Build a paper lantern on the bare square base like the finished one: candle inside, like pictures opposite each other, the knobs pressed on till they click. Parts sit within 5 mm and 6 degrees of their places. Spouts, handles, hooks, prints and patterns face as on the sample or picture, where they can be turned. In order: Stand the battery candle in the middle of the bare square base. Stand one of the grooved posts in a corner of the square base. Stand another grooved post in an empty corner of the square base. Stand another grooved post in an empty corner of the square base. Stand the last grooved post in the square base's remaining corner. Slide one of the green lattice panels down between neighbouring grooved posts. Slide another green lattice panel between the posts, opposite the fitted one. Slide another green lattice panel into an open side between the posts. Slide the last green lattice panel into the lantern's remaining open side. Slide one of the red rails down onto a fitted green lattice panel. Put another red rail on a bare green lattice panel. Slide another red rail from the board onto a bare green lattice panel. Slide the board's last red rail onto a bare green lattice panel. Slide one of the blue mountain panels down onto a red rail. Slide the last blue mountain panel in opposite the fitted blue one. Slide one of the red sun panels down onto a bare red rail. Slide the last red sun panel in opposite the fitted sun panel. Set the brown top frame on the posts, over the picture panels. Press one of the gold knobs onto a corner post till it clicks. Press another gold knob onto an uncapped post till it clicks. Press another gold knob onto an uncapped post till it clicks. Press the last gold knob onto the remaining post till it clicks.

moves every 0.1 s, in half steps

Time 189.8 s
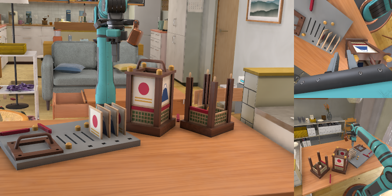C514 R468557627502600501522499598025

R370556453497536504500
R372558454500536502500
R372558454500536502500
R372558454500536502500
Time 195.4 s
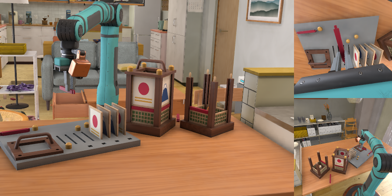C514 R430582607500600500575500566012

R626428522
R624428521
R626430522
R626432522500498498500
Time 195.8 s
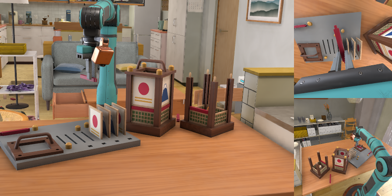C514 R451570610500600500575500566012

R628434524
R630438524
R631442527
R631446529
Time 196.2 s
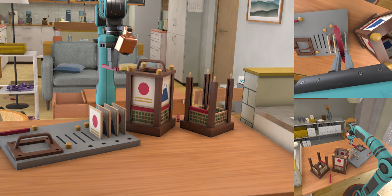C514 R472560613500600500575500566012

R632452533
R634456535500498498500
R636462537
R637466540
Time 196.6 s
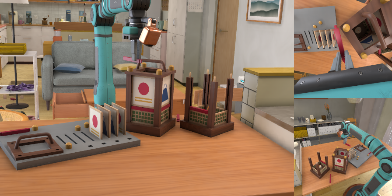C514 R494552619500600500574500567012

R637472542
R637478544499498496500
R638486546
R638492548
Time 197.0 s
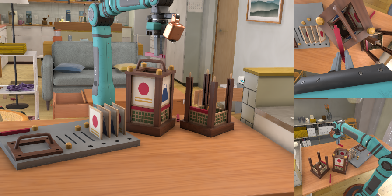C514 R517548625500600499574500568012

R637498552
R635504554
R635508556501500496500
R634512557501498496500
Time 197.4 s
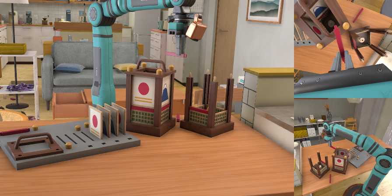C514 R540548634501600499574500568012

R634516557
R634518557501498496500
R634518557
R632518557499500496500
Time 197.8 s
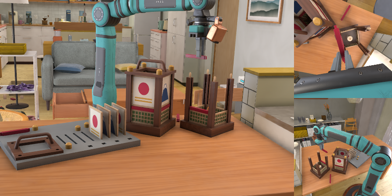C514 R562551643502600499573499568012

R630520557
R623526553
R600542544501498496500
R572556533
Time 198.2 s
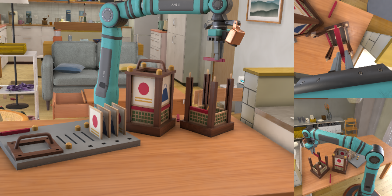C514 R583555652503600498573499569012

R539562519
R517558509
R506538503
hold
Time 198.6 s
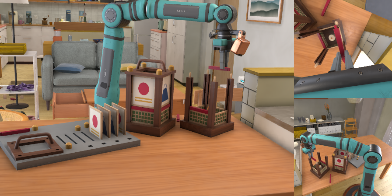C514 R588565654504600498572498569012

hold
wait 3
R496498499
R494498499
hold
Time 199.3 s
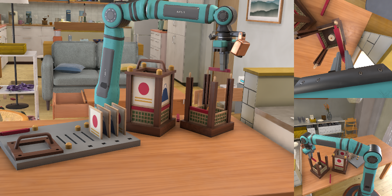C514 R588566654504600498572498569012

hold
hold
hold
R498498500500502502500
R498502500503504505500
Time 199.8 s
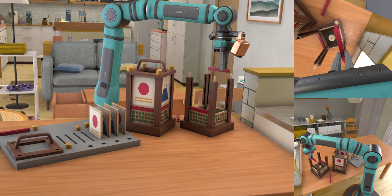C514 R588566654504600498573498569012

R498506500503504507500
R498508500503504505500
R498508502
R498508502
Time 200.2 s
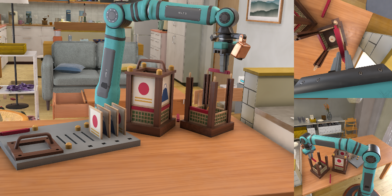C514 R588568654501600500574499567012

R498508502
R498510500
R498510500
R496510501
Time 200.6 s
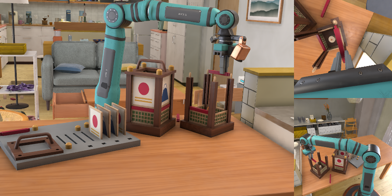C514 R588570654501600500574499567012

R496510501
R496510501
R498510500
R498510500
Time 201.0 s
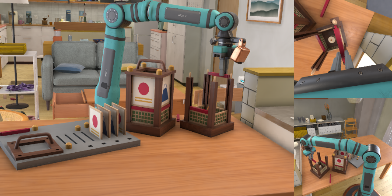C514 R588572654501600500574499567012

R498508502
hold
hold
hold
R498520500500498500509
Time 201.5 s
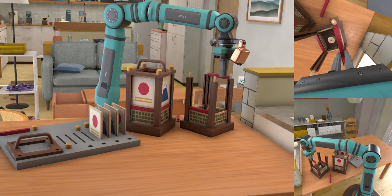C514 R588573654501600500574499567012

R498542500500498502500
R498564500499496504500
R498568500495496507500
R498556500487498514500
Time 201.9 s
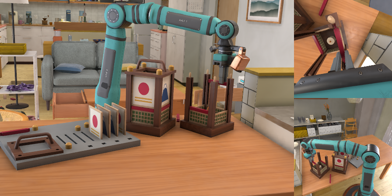C514 R588582653499600499573501568013

R498534500478498523509
R498518500471500529500
R496512499468500533500
R496518501470500531500
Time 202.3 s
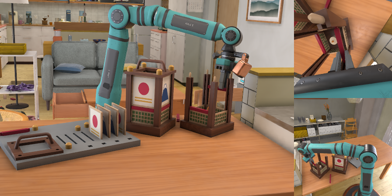C514 R588587653485598485571521567014

R496534501475498526500
R498560500483498517509
R498578500
R498582500497500504509
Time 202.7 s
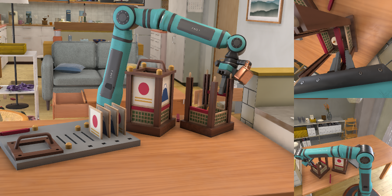C514 R588596653473593474567537564016

R496576499500500500500
R496558501500500500509
R498538502
R498518502
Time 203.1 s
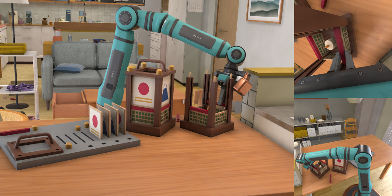C514 R588607653473593474567538564016

hold
R498500500
hold
hold
R498498500500500500510
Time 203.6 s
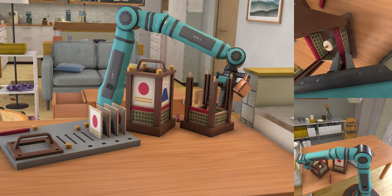C514 R588608653473593474567538564016

hold
hold
R498496502
hold
hold
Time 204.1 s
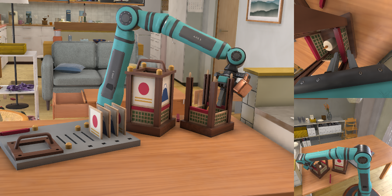C514 R588608653473593474567538564026

R498470502
R498442502
R498410502
R496396501500500498500
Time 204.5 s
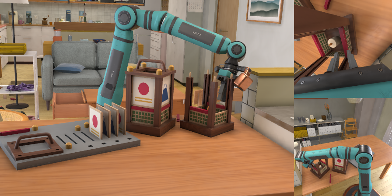C514 R588598653473593474567538564026

R498396502508502489500
R498404502518502481500
R498416502527502472500
R498420502532502467500
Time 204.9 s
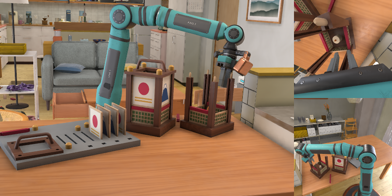C514 R588583653483597484571523567026

R500414502532502465500
R494406497530502467500
R468406472522494477500
R437418443512486488500
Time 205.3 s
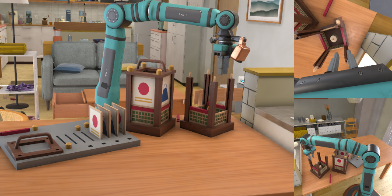C514 R586568651500600500572500569026

R407436415505478497500
R391452402500476500500
R384462395498474502500
R382468393498472502500
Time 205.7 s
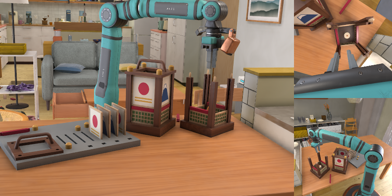C514 R568560635501600501562499579026

R382470395498472502500
R380474396498472502500
R373480401500472502500
R368488408500470502500
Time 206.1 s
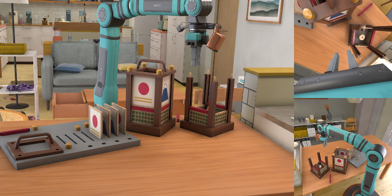C514 R548556618501600501548499588026

R360498417498470502500
R356506427498470502500
R350514438498470502500
R349520446498470502500
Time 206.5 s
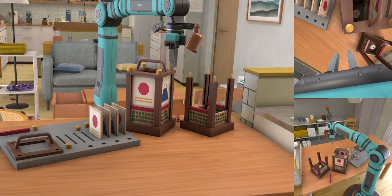C514 R525558606501600500532500595026

R347530456500470502500
R346534461500470502500
R345540469500470502500
R346544474498470502500
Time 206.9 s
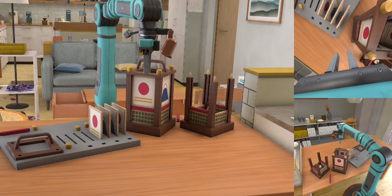C514 R499563599501600500515499599026

R347548480498472502500
R347550484498472502500
R348552488500472502500
R347554492500472502500
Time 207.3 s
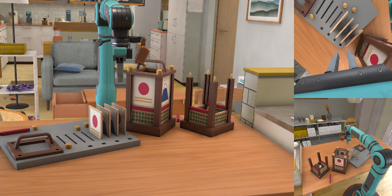C514 R474572596501600500498500600026

R348558496500474502500
R350560501500474502500
R350560501500474502500
R351562503500474502500
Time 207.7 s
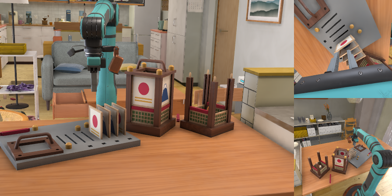C514 R449582596502600500483500599026

R351562503500474502500
R351562503499474504500
R351562505499474504500
R351562505499474504500
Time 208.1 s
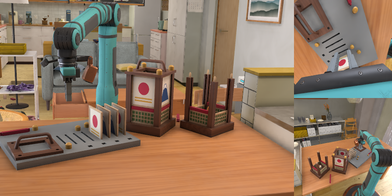C514 R424592596501600500468501595026

R351562505500474502500
R351564503500474502500
R349564503500474502500
R353564503500474502500
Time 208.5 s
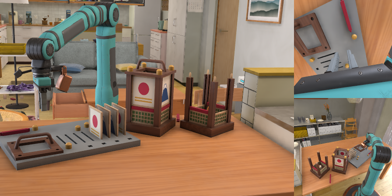C514 R399603597502600499454501589026

R366566503500476502500
R386568503500480502500
R420570503502486502500
R455564502
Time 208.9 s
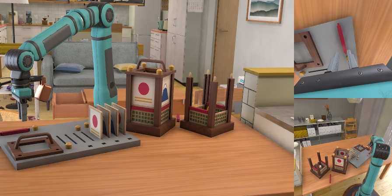C514 R381614597502600500445501583026

R481544503500496502500
R493522503500498502500
hold
hold
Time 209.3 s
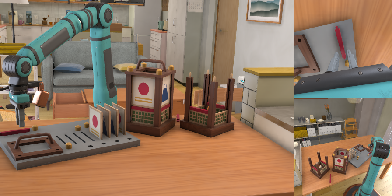C514 R380618597501600500444501583026

hold
hold
R502496502
hold
R506496503
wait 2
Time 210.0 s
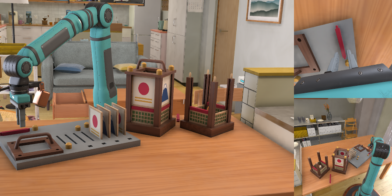C514 R380618597501600500444500583026

hold
hold
R500508502
R500520502500502502500
R500528502
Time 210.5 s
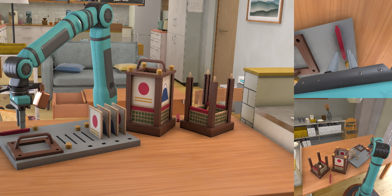C514 R380621597500600500444500583026

R500528502
R500518502
hold
R502500502
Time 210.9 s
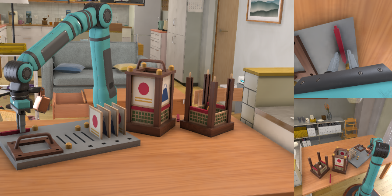C514 R380624597500600500445500583026

R502498502
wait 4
R500498502
hold
hold
R500498502500500500474
hold
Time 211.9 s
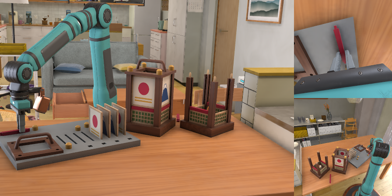C514 R380624597500600500445500583013

hold
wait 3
R506474503
R514452502
R540428505498498500500
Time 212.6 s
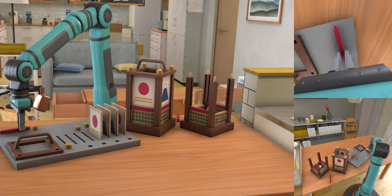C514 R381621597500600500445500583012

R568422506
R596422506500498500500
R615426505500496500500
R623432505
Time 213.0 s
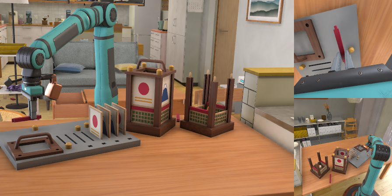C514 R394609597499600500443500582012

R625434505
R627434506500498498500
R627436506500496498500
R627436507
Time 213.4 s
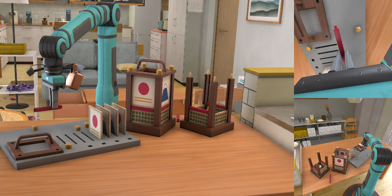C514 R415598598499600500442500582012

R627436507
R627434507500496498500
R627434506
R627434506
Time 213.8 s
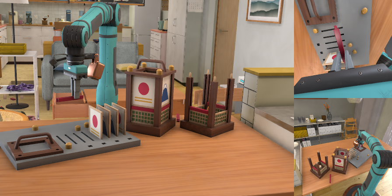C514 R436587598499600500440500580012

R629436506498496498500
R629436508
R629438508500496498500
R628438510
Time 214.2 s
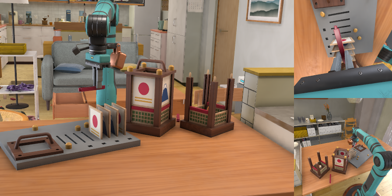C514 R458577599500600500439500579012

R628440510500496500500
R630442512
R630444512500496498500
R629446514
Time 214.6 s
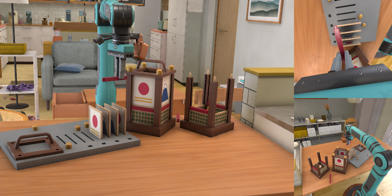C514 R479567601499600500438500578012

R631448516500496498500
R632450521
R632452523500496498500
R634456525500496498500
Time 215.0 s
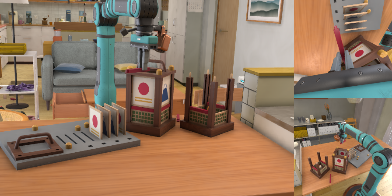C514 R501559603499600500436500577012

R633460527
R635466531500496500500
R634468537
R633476541502496498500
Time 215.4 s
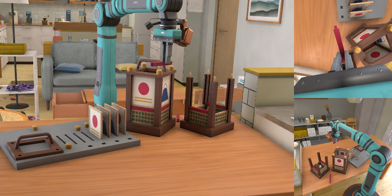C514 R523553608499600500435500576012

R632482545502496498500
R631490551
R630498557500496500500
R627506564
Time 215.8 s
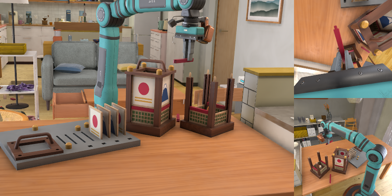C514 R545551616499600500433499574012

R622512568500496500500
R622516570
R620518571502496498500
R620520571502496498500
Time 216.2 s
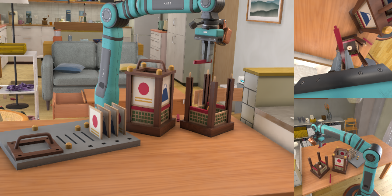C514 R566553627498600500432499573012

R616522571
R605530565
R586542553502498500500
R559548534
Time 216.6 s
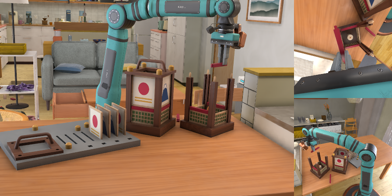C514 R584558638498600500431498572012

R531548520
R513534508
hold
hold
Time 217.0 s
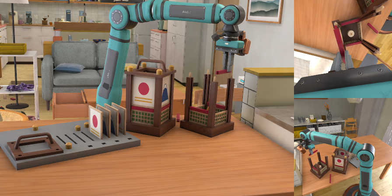C514 R588565640498600501430498572012

hold
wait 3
R494496501
hold
R494496499
